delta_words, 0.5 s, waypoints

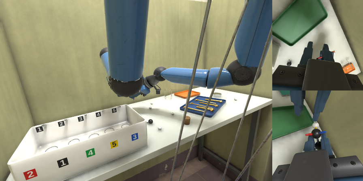R -44 220 743, -73 55 40, -2 -60 80, 19. L -103 196 713, 17 96 24, 34 -28 90, 27. Base. Camera 322, -2 26 97, 100 8 0

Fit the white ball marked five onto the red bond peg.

R right 30 near 10 tipnear 2 ccw 1 close 19 L right 25 near 35 tipaway 3 cw 33 tipleft 9 B500500500
